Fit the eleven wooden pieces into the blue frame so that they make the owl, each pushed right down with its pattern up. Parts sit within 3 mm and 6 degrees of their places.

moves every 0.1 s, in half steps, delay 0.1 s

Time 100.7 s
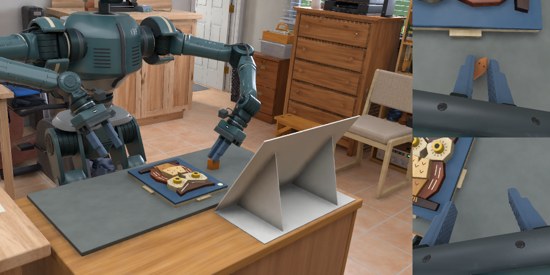C520 R444624540560578479467500406070e340563535 L514648593447580472452499588018e539575678

L494452490498486499500
L491458484499472502500
L489470478499466502500e502472510
L487486477500462500500e501478507
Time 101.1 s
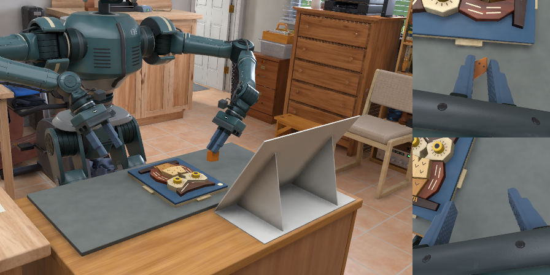C520 R444624540560578479467500406070e340562535 L512638590452580464440500580018e539569681

L485492476500462500500e501482503
L487496477500462500500
L488494476498462499500
L487496477497462501500
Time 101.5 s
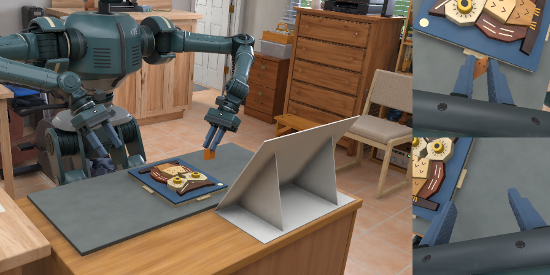C520 R444624540560578479467500406070e340562535 L509637585464580453420500560018e539565680

L487496477499460502500
L487496477500460500500
L487496477500460500500
L487498477500460500500
